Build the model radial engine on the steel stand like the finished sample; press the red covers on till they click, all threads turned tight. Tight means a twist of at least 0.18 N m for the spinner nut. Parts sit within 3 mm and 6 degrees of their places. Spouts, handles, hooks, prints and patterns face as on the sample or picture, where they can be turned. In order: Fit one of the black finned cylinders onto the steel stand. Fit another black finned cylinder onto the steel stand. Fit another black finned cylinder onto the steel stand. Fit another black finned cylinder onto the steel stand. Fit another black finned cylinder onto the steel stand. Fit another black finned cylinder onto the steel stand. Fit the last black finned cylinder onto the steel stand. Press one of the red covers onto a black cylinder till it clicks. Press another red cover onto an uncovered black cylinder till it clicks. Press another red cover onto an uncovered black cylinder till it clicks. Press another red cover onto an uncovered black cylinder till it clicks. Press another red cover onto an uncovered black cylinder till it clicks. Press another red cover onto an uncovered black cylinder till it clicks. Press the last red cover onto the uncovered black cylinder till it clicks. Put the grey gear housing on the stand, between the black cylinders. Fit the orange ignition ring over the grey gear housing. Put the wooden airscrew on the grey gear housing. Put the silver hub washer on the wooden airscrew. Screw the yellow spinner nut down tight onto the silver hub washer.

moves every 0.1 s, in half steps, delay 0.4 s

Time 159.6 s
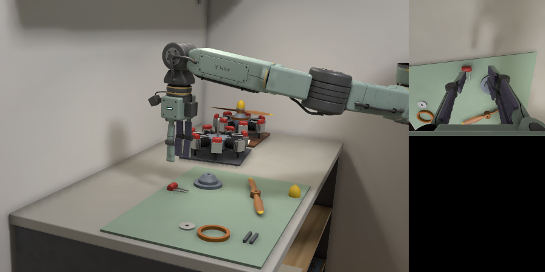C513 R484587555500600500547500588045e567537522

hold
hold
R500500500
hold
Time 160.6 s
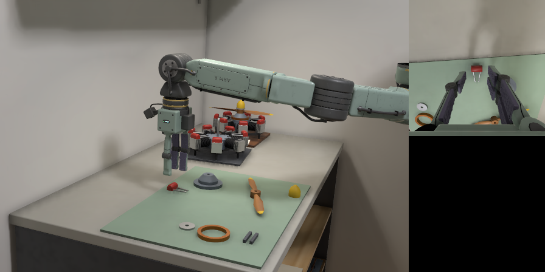C513 R483592549500600500544500590045e568540520

R499524497
R499512497
R500506500
hold
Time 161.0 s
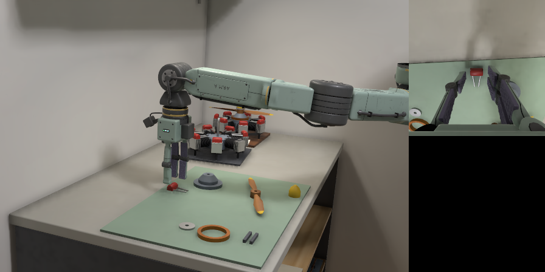C513 R483599549500600500542500591045e568543520

hold
hold
R500500500500500500472
hold
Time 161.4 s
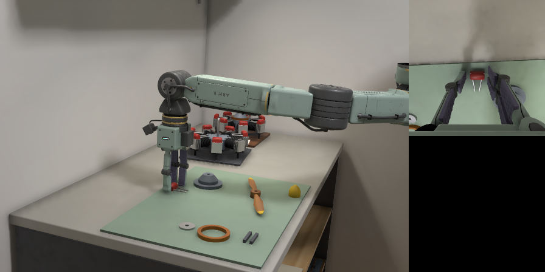C513 R483603549500600500542500591045e568545519

hold
hold
hold
hold
hold
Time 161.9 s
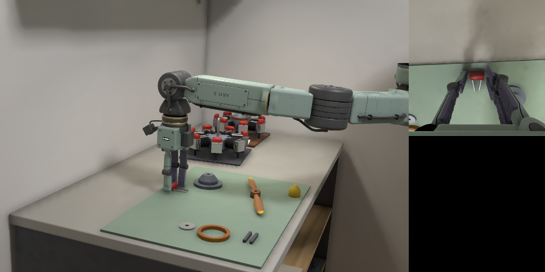C513 R483603549500600500542500591037e568545519

hold
hold
hold
R500492500
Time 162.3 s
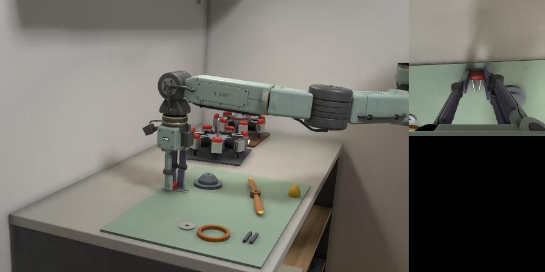C513 R483603549500600500542500591029e568545519

R501476503500502500500
R511460514500520500500
R523450534500546500500
R535450554500572500500
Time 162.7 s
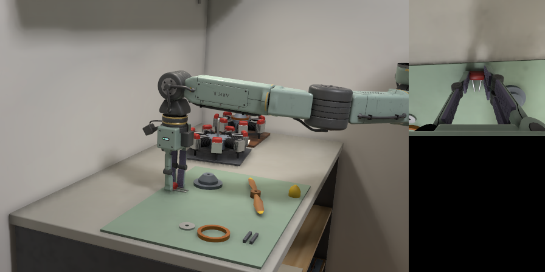C513 R483603549500600500542500591029e568545519

R543462570500590500500e505490496
R546474576501600498500e500500500
R549480579501606498500
R550482578501604498500
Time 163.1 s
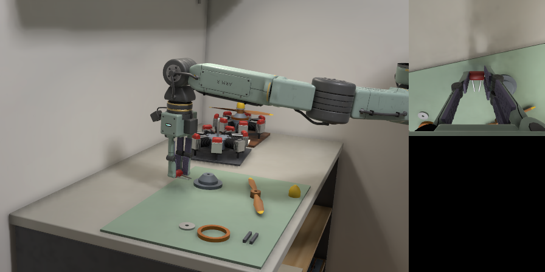C513 R486594554500600500562500578029e568541519

R550482578501604498500
R547484579501604498500
R548484577500604500500
R550484578500606500500
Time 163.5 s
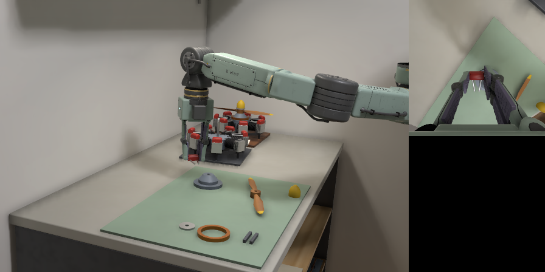C513 R496588570499600500599501515029e569540518

R550484578501604498500
R548484577501602498500e485478528
R548484577501602498500e486472531
R548484577500602500500
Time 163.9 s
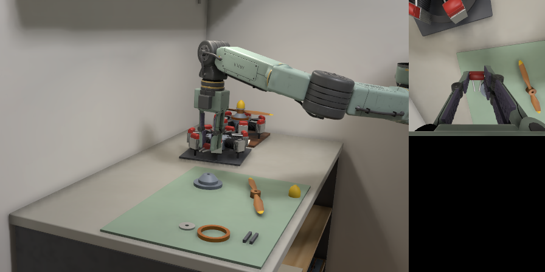C513 R507585587499600500581500441029e567539521

R545486573500598500500
R543490570501592498500
R541494564501584498500e487484534
R533502553500572500500e491476529
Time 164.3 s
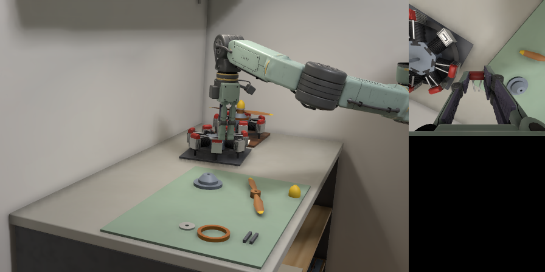C513 R517581604500600500517500401029e564535527

R526508541500556500500e492490525
R516516526501536498500
R507520513501518498500
R503518504
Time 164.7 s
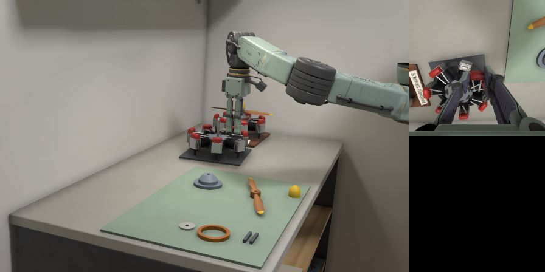C513 R526579618500600499453499412029e560533535

R502514501
R500508500502500501500
R498504499
R500502500500500500500
